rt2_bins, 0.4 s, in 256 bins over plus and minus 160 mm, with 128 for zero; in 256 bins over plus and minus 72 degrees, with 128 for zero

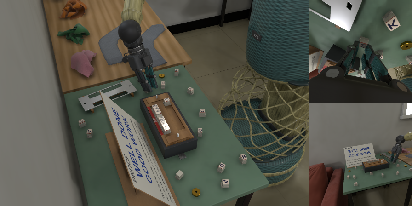R 694 13 41, -17 40 -90, -92 -40 -1, 19. Camera 973 863 822, -24 -67 -70, -94 35 -2

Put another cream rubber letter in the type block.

0 128 130 140 127 127 132 255
